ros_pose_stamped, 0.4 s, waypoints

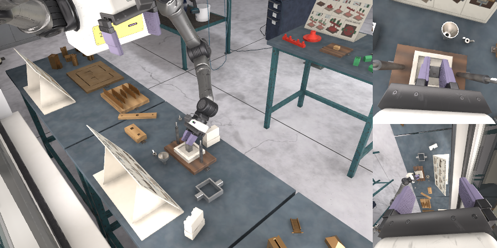R 580 -204 754, 9 10 -99, 9 -99 -9, 94. L 299 122 93, 1 -72 -70, -100 0 -1, 22. Base. Camera 1165 -517 1016, -64 47 -61, 63 77 -6
right_pose: {position: {x: 0.5796, y: -0.2038, z: 0.7536}, orientation: {x: -0.997, y: -0.041, z: -0.045, w: 0.048}}
right_gripper: {position: 0.0940}
left_pose: {position: {x: 0.2988, y: 0.1224, z: 0.0928}, orientation: {x: 0.650, y: -0.654, z: 0.278, w: 0.271}}
left_gripper: {position: 0.0217}
base: {forward: 0.0000, left: 0.0000, turn_left: 0.000}

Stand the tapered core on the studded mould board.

right_pose: {position: {x: 0.5797, y: -0.2038, z: 0.7536}, orientation: {x: -0.997, y: -0.041, z: -0.045, w: 0.048}}
left_pose: {position: {x: 0.2987, y: 0.1223, z: 0.0911}, orientation: {x: 0.650, y: -0.654, z: 0.278, w: 0.269}}
left_gripper: {position: 0.0356}
